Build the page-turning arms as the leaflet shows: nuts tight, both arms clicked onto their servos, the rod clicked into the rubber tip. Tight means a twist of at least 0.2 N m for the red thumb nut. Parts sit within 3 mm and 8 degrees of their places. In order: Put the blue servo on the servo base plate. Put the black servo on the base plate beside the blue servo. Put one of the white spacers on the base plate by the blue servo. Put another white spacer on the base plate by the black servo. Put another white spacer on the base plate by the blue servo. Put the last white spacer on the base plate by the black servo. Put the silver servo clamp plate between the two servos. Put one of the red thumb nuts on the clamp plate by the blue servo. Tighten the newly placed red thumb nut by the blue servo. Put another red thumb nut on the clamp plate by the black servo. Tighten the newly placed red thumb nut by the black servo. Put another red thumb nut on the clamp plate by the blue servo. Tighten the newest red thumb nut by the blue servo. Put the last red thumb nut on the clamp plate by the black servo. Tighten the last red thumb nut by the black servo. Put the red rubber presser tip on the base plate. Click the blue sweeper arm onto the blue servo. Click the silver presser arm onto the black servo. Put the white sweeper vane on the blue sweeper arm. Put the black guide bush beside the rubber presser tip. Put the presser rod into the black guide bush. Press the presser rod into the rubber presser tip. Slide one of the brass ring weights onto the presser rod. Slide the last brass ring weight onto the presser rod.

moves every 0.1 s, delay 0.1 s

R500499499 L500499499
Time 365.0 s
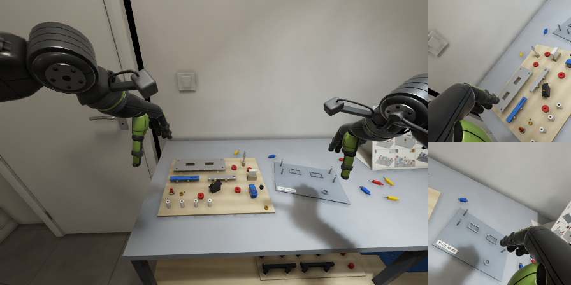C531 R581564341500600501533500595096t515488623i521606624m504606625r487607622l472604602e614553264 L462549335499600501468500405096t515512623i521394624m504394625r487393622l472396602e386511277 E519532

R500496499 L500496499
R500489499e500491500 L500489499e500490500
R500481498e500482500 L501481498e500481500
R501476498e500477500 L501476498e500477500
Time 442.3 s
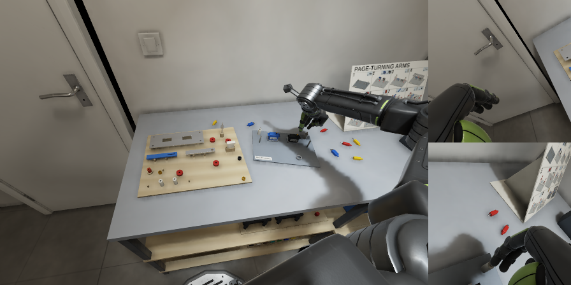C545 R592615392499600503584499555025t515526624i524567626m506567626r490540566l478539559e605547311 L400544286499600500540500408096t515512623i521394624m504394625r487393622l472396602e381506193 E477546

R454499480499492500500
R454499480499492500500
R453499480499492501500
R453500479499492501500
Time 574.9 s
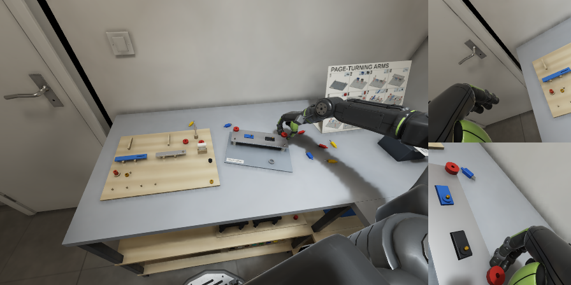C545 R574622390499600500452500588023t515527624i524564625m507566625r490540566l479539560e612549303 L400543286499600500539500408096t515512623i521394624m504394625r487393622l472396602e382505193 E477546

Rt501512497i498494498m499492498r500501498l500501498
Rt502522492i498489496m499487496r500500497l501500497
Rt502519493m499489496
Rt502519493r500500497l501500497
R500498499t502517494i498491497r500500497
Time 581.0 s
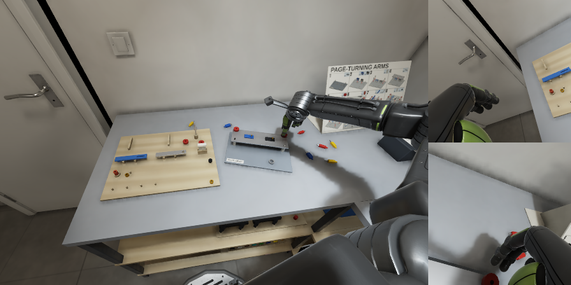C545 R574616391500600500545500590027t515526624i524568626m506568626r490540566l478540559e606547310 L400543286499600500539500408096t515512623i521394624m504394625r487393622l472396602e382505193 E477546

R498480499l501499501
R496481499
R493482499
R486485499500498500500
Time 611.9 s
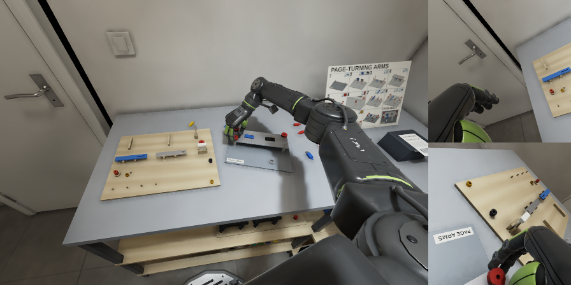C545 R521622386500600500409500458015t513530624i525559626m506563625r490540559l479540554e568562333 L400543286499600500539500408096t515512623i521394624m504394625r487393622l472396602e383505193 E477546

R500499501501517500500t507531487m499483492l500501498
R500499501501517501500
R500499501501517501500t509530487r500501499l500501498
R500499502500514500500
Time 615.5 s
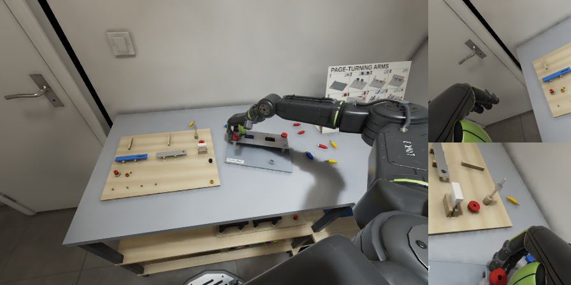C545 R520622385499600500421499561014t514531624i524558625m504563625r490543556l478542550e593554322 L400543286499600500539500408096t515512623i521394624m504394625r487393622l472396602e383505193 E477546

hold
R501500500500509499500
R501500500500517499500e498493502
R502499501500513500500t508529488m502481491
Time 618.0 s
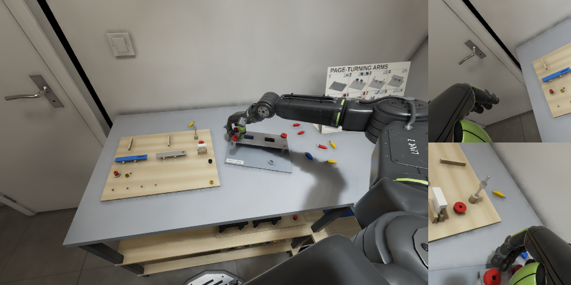C545 R520620385500600500432500574027t515526624i524568625m507568625r490539565l478540558e593551322 L400544286499600500540500408096t515512623i521394624m504394625r487393622l472396602e382505192 E477546

Rr500501501
hold
Rl501499501
R500503499
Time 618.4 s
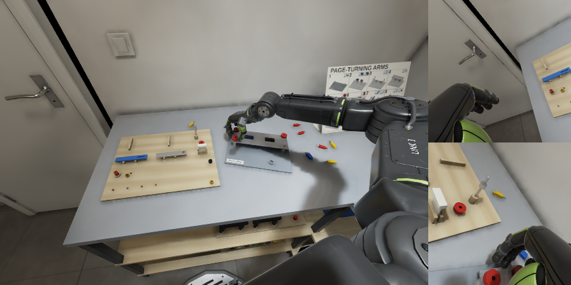C545 R520620385500600500432500573038t515521624i524573625m507574625r490540566l478540559e593551322 L400544286499600500540500408096t515512623i521394624m504394625r487393622l472396602e382505193 E477546

R500510499
R500511499
hold
hold
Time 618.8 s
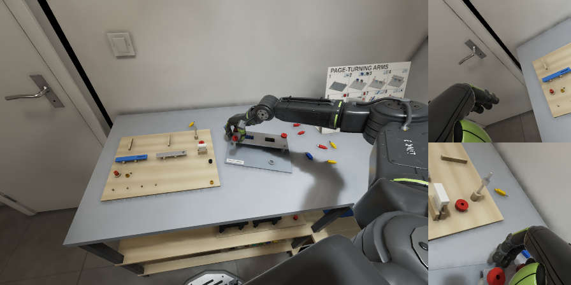C545 R520623386500600500432500573039t515520624i524574625m507574625r490540566l479539560e593553322 L400544286499600500539500408096t515512623i521394624m504394625r487393622l472396602e382505193 E477546

hold
R502500499
R503500500t500505500i500495500m500495500
R503500500
Ri500495500
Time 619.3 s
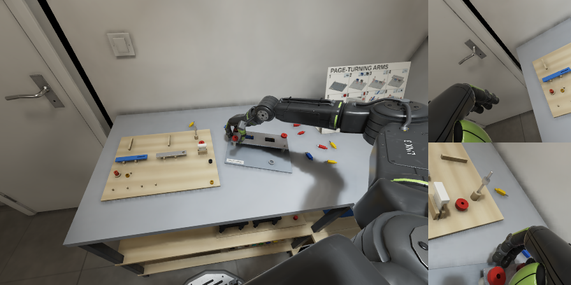C545 R521623386499600500432500573037t515521624i524573625m507573625r490540566l479539560e593553322 L400544286499600500539500408096t515512623i521394624m504394625r487393622l472396602e382505193 E477546

Rt500503500i500495500m500495500
Rt500503500i500495500
Ri500495500m500496500
Rt500503500i500495500m500496500
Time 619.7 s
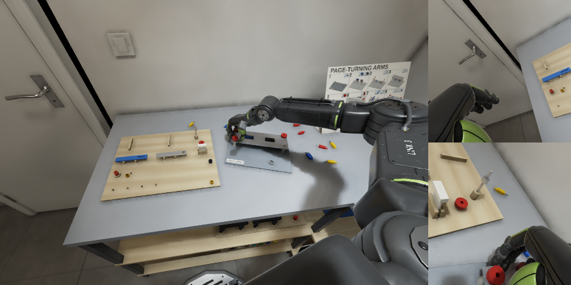C545 R521623386500600500432500573025t515526624i524566625m507566625r490540566l479539560e593553322 L400544286499600500540500408096t515512623i521394624m504394625r487393622l472396602e382505193 E477546

Rt500504500i500500499m500496500
Ri500500499m500496500
Rt500504500i500501500m500501500
Rt500504499i499498500m500498499
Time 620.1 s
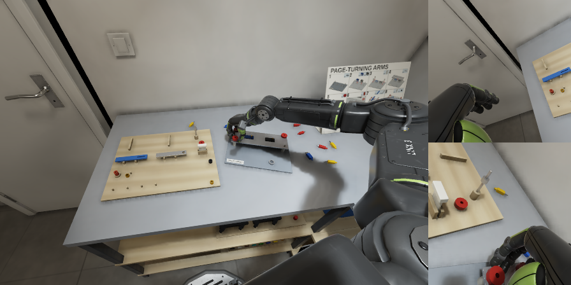C545 R521623386500600500432500573021t515529624i524565625m507564625r490540566l479539560e593553322 L400544286499600500540500408096t515512623i521394624m504394625r487393622l472396602e382505193 E477546

Rt501516495i499492498m499492497r500501498l500500498
Rt502526490i498486495m499485494r500500497
Rt503529488i498484495m499484493l501500497
R501499499t503529488m499484493r500500497
Rr500500497l501501497
R500499499500501500500i497484494r500500497
R500499499500505500500t505528488r500500497l500500498
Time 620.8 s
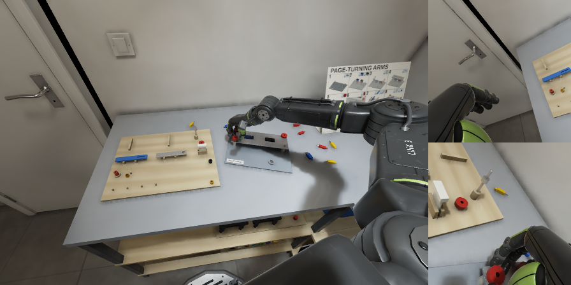C545 R521623386499600500432500573016t514532623i524564625m505563625r490540562l479539556e593553322 L400544286499600500540500408096t515512623i521394624m504394625r487393622l472396602e382505193 E477546

R500499499500509500500r500500497l500500498
R501499499500513500500
R501499499500515499500t507528488r500501498l500501498
R501499500500514499500
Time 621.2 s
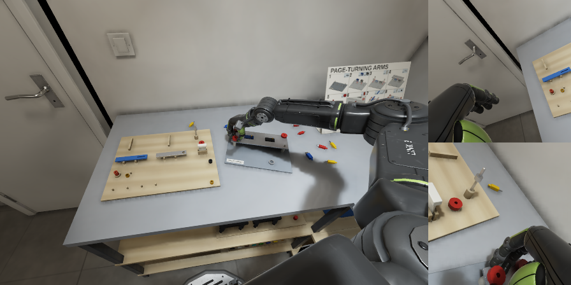C545 R521623386499600500441500581016t512532624i524563625m505563625r490540559l479540553e593553322 L400544286499600500540500408096t515512623i521394624m504394625r487393622l472396602e382505193 E477546

R501499500500511500500
R501499500500507500500t508529488i497487496r500501499l500501499
hold
hold
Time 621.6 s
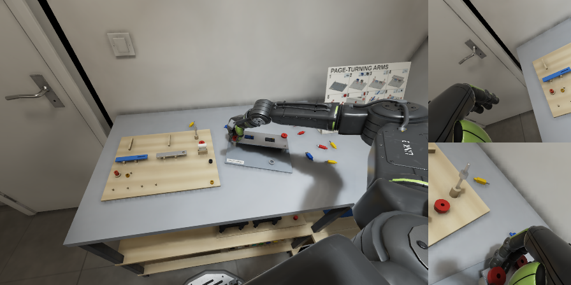C545 R521623386500600500455500589016t513532624i524561624m505564625r490541557l479541552e592554322 L400544286499600500540500408096t515512623i521394624m504394625r487393622l472396602e382505193 E477546

Rr499501499
hold
R503499500500504500500
R503499500500508500500
R502499500500512500500e495498504
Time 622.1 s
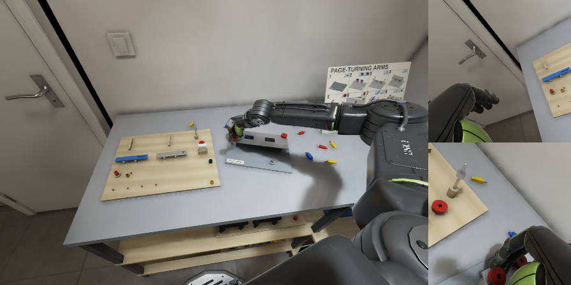C545 R521623386499600500458500591016t514532624i523561625m505564625r490542556l478542551e592554322 L400544286499600500540500408096t515512623i521394624m504394625r487393622l472396602e382505193 E477546

R502499500500514500500
R503499500500512499500
R503499500500510499500m500482492r500501499
hold
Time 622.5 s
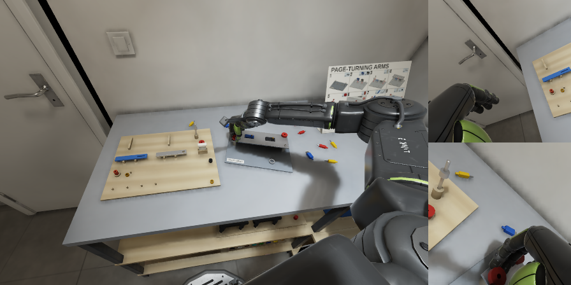C545 R520622386499600500474500597015t512532623i523561625m505564625r490542556l478542551e591553324 L400543286499600500539500408096t515512623i521394624m504394625r487393622l472396602e383505193 E477546

R503499500500503500500
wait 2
Rt508522492i498491496m500487494
Rt503508498i499497499m500495498
Rt500499500i500501500m500501500
Rt500497500i500503500m500503500
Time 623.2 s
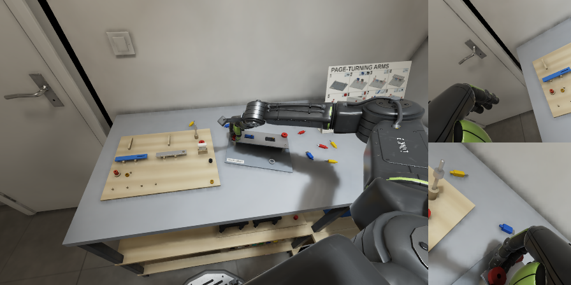C545 R520622386499600500478500598016t512531624i524561625m505564625r490543556l478542551e590553324 L400543286499600500539500408096t515512623i521394624m504394625r487393622l472396602e383505193 E477546

Rt500495500i500505500m500505500
Rt502488500i500511500m500511500r500498504l500499502
Rt503490500i499512500m501507500r500499504l501498505
Rt503494500i499510500r500498507l500499504
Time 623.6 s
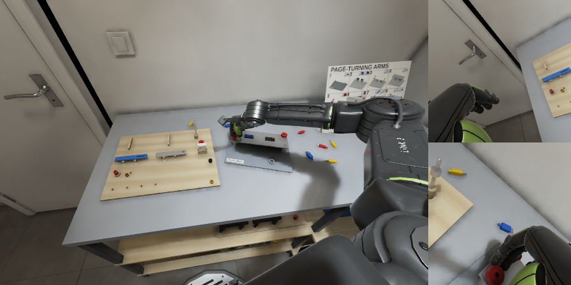C545 R521622386499600500479500598032t512523624i524570625m505570625r490542558l478541552e590553324 L400543286499600500539500408096t515512623i521394624m504394625r487393622l472396602e382505192 E477546

Rt502499501i499506500m501504501
Ri500499501r500500504l500500502
Rm501505501r500500502
R499500499i501497500r500500502
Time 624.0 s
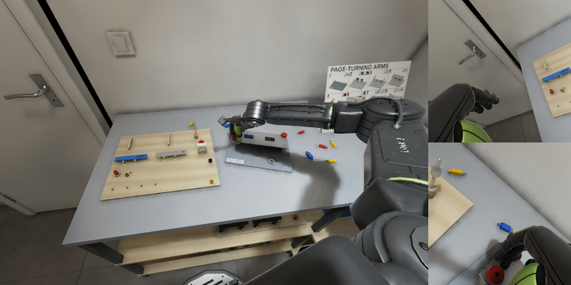C545 R521622386500600500479500598039t515520625i523577626m506572625r490541564l478540556e590553324 L400543286499600500539500408096t515512623i521394624m504394625r487393622l472396602e382505193 E477546

Ri500497500m500505501r500500502l500500502
R499500499r500500502
Ri500498500
Rl501500501
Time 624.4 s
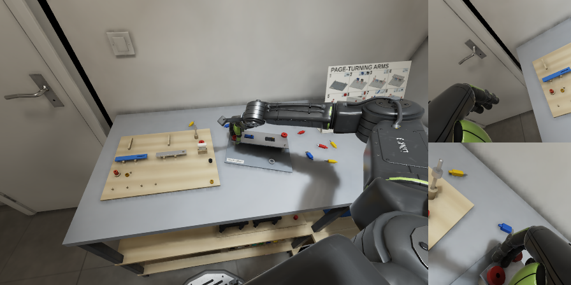C545 R521622386499600500479500598039t515520625i523574626m506575625r490541566l478540558e590553324 L400543286499600500539500408096t515512623i521394624m504394625r487393622l472396602e382505193 E477546

hold
Ri500500499
R501500499i500501500l500499501
R502500500t500506500i500495500m500496500
Ri500496501m500495500
Rt500506500i500495500m500495500
Rt500505500i500494500m500495500
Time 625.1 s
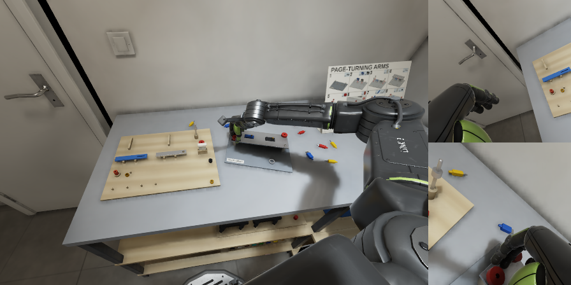C545 R521622386500600500478500598031t515525625i524569626m507572625r490540566l478539560e590553324 L400543286499600500539500408096t515512623i521394624m504394625r487393622l472396602e383505193 E477546

Rt500505500i500493500m500495500
Rt500505500m500495500
Rt500505500i500500499m500494500
Rt500500499m500494500
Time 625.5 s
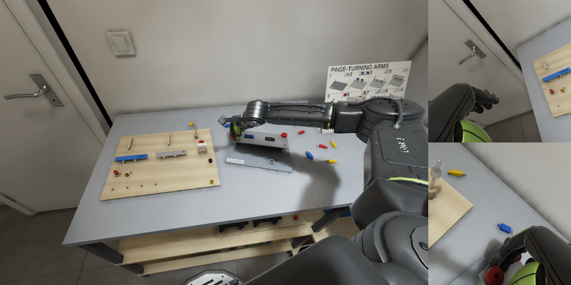C545 R521622386499600500479500598021t515529625i524565626m507566625r490540566l478539560e590553324 L400543286499600500539500408096t515512623i521394624m504394625r487393622l472396602e382505193 E477546

Rm500494500
Rt500508498i499495499m500497499r500500499
Rt502522494i498490498m499493496r500500497l501501498
Rt503532488i498485496m499488494
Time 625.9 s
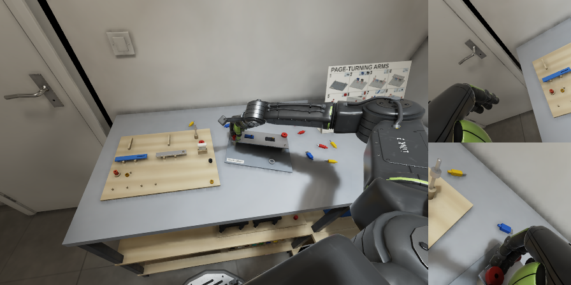C545 R521622386500600500479500598019t515530624i524564625m507562626r490540566l478539560e590553324 L400543286499600500539500408096t515512623i521394624m504394625r487393622l472396602e383505193 E477546

Rt504534486i498484495m499486493r500500497l501501497
Rt504532486i498483494r500500497l501500497
Rr500500497
R500500499500504500500r500500497l500500498
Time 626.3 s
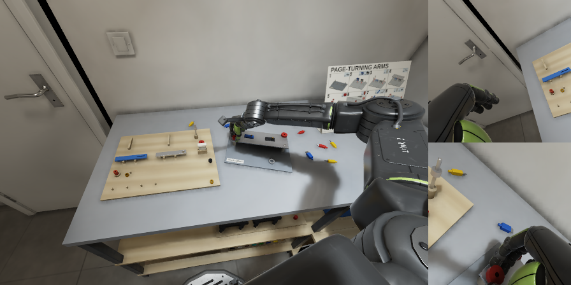C545 R521622386499600500479500598015t515532624i524564625m506562625r490540562l479540556e590553324 L400543286499600500539500408096t515512623i521394624m504394625r487393622l472396602e382505193 E477546

R500500499500509500500r500500497l500500498
R500500499500513500500
R500499499499515500500r500501497l500501498
R500500499499514500500
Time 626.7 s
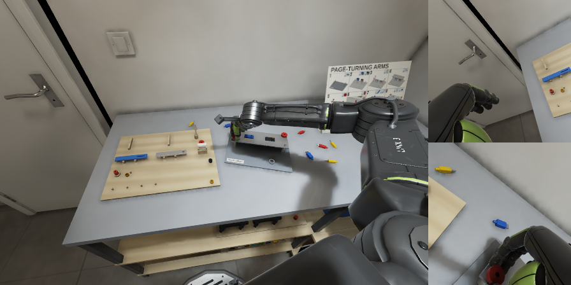C545 R521622386499600500493500600015t512533624i525564625m506563625r490540559l479540554e589553325 L400543286499600500539500408096t515512623i521394624m504394625r487393622l472396602e383505193 E477546

R500500499500511500500t508530487m499485493l500501498
hold
R500499499500502499500t511531487r500501499
hold
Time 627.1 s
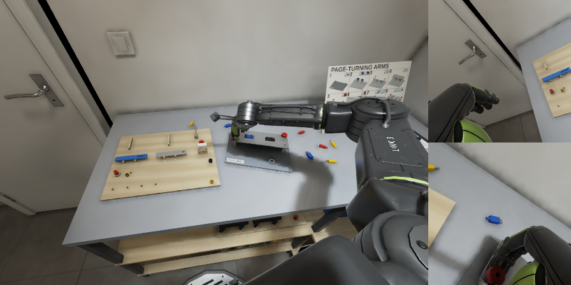C545 R521622386499600500505500600014t511533624i525563625m506563625r490541557l478541552e586554326 L400543286499600500539500408096t515512623i521394624m504394625r487393622l472396602e383505193 E477546

hold
R501500499500504500500t512531486i496484494r499501499l500501499
R500500499500508500500
R500500499500512500500
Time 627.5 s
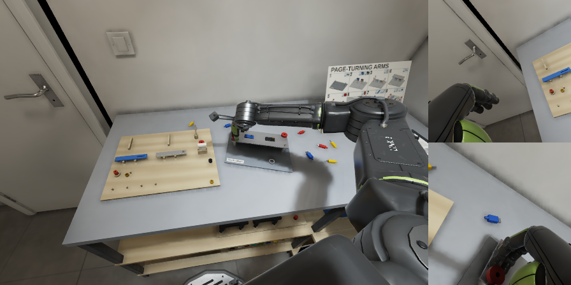C545 R521622386500600500511500599015t511533624i524563625m506563625r490543556l478542551e585555327 L400543286499600500539500408096t515512623i521394624m504394625r487393622l472396602e382505193 E477546

R500499499500514500500
R501499499500512500500e491498505
R501500499500510500500t515531486i497484494
hold
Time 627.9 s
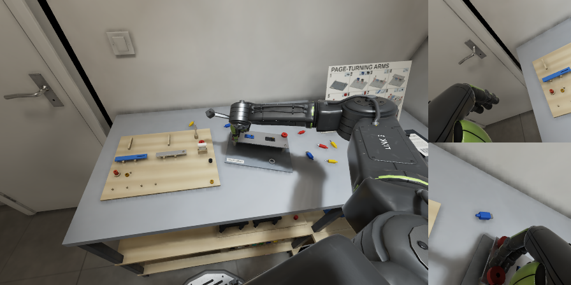C545 R521622385499600500528500596014t509534623i524562625m506563625r490543556l478542551e581554329 L400543286499600500539500408096t515512623i521394624m504394625r487393622l472396602e383505192 E477546

Rt517531486m500484493
R500499499
R500499499499501500500
Rt517530486i496482493
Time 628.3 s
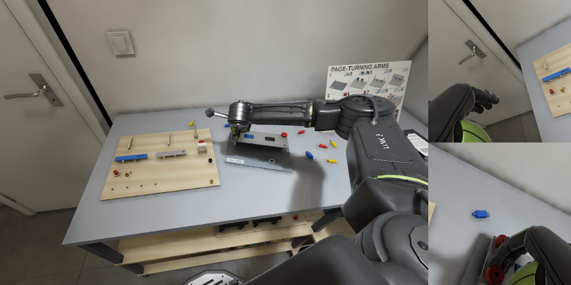C545 R521622385500600500529500596014t510534624i525563625m507562625r490543556l478542551e581554329 L400542286499600500539500408096t515512623i521394624m504394625r487393622l472396602e382505193 E477546

hold
Rt513524491i497486495m499489495
Rt505508498i499495499m500496499
Rt500499500i500501500m500501500
Rt500497500i500503500m500503500
Rt500495500i500505500m500505500
Rt504486500i500513500m500512500r500500503l500498504
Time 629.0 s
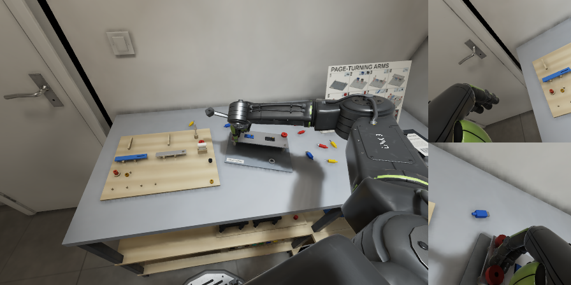C545 R521622385500600499530501595018t509531624i525565625m506564625r490543556l478542551e581554329 L400543286499600500540500408096t515512623i521394624m504394625r487393622l472396602e383505193 E477546

Rt505487500i500514500m500513500r500499504l500499503
Rt504492500i499513500m500512500r500498507l501498506
Rt502499500i498508500m500507500r500499504l501500503
Rr500501504l500500503
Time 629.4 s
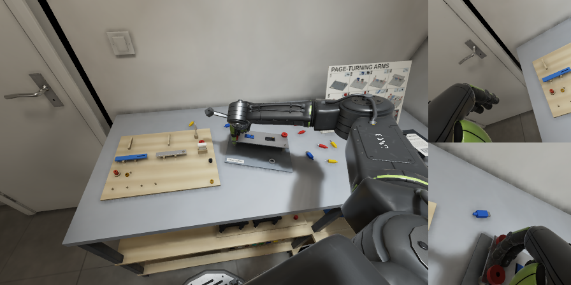C545 R521622385500600499530501595044t514519624i525579625m506577625r490541560l478540554e581554329 L400543286499600500539500408096t515512623i521394624m504394625r487393622l472396602e383505193 E477546

Ri498502500r500500502l500500502
Ri499500500m500500501r500500502
Ri500498500m500499500
Ri500497501m500498501r500500501l501500501
Ri501493500m500497500r500499501
